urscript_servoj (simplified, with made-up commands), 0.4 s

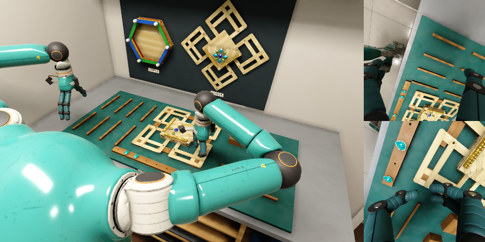R joints 87 71 -50 118 88 -95 34, 463 -208 892, 6 3 -100, 85 53 7, 19, tips 0 -19 130, 12 17 131, -12 18 131. L joints 120 105 -82 125 -71 90 66, 392 338 979, 1 0 -100, 94 33 1, 126, tips 0 88 138, 12 -86 139, -12 -87 139. Torso joints 400. Base. Camera -139 -399 1507, 73 33 -60, 42 -91 2
right: servoj([1.5110, 1.2446, -0.8725, 2.0581, 1.5440, -1.6607, 0.5876])
right: rq_move(217)
right: set_thumb([0.000, -0.019, 0.130])
right: set_index([0.012, 0.017, 0.131])
right: set_middle([-0.012, 0.018, 0.131])
left: servoj([2.1021, 1.8260, -1.4389, 2.1743, -1.2387, 1.5732, 1.1480])
left: rq_move(0)
left: set_thumb([0.000, 0.088, 0.138])
left: set_index([0.012, -0.086, 0.139])
left: set_middle([-0.012, -0.087, 0.139])
set_torso([0.400])
set_base([0.000, 0.000, 0.0000])

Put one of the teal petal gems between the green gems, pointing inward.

right: servoj([1.3881, 1.4196, -0.8458, 2.2700, 1.5996, -1.6007, 0.0292])
right: rq_move(216)
right: set_index([0.012, 0.017, 0.130])
left: servoj([2.1024, 1.8255, -1.4387, 2.1745, -1.2392, 1.5739, 1.1488])
set_base([0.000, 0.000, 0.0001])
